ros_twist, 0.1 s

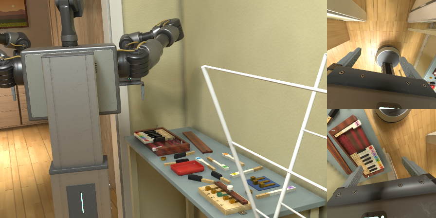R 455 -255 262, 0 0 -100, 0 100 0, 110. L 521 265 298, 0 0 -100, 0 -100 0, 110. Base. Camera -1657 -94 677, 96 -15 -22, -16 -99 -5

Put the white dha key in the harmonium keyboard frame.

right_twist: {linear: {x: 0.000, y: 0.000, z: 0.000}, angular: {x: 0.00, y: 0.00, z: 0.00}}
right_gripper: {position: 0.110}
left_twist: {linear: {x: 0.003, y: -0.002, z: 0.002}, angular: {x: 0.00, y: 0.00, z: 0.00}}
left_gripper: {position: 0.110}
cmd_vel: {linear: {x: 0.053, y: -0.001}, angular: {z: -0.44}}
